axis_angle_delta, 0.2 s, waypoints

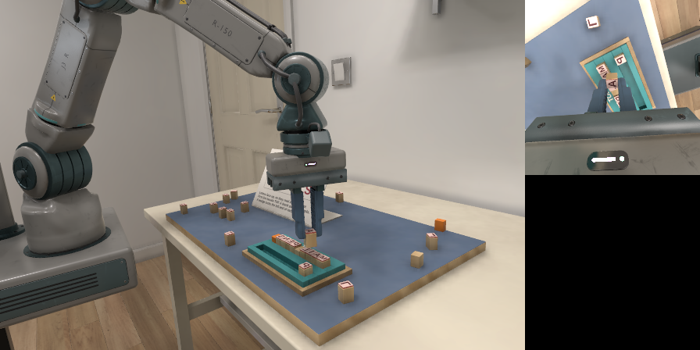R 401 -400 96, 0 0 -100, -95 30 0, 16. Base. Camera 109 -812 299, 46 86 -22, 87 -48 -7

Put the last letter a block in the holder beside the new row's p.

position: -1.7 0.5 -0.6; rotation: 0.00 0.00 1.00 15.5; gripper: 0.0
base: 0.0 0.0 0.0
